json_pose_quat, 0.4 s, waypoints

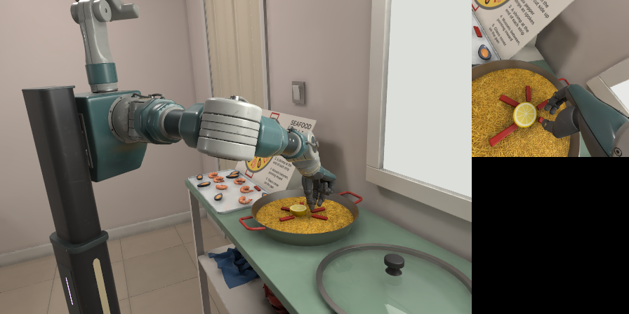R 374 -453 69, 0 1 -100, 100 -4 0, 16, tips 14 31 125, 23 62 125, 6 62 125, -10 43 56, -22 42 51. Base. Camera -451 -848 475, 75 61 -27, 61 -79 -7
{"arm": {"position": [0.374, -0.453, 0.069], "rotation": [0.002, -0.720, -0.694, -0.004], "gripper": 0.016, "thumb": [0.014, 0.031, 0.125], "index": [0.023, 0.062, 0.125], "middle": [0.006, 0.062, 0.125], "ring": [-0.010, 0.043, 0.056], "little": [-0.022, 0.042, 0.051]}, "base": [0.000, 0.000, 0.000]}

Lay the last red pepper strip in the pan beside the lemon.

{"arm": {"position": [0.439, -0.305, 0.082], "rotation": [0.003, -0.805, -0.593, -0.004], "gripper": 0.018, "thumb": [0.014, 0.030, 0.125], "index": [0.023, 0.063, 0.125], "middle": [0.007, 0.064, 0.125], "ring": [-0.010, 0.041, 0.065], "little": [-0.022, 0.040, 0.058]}}
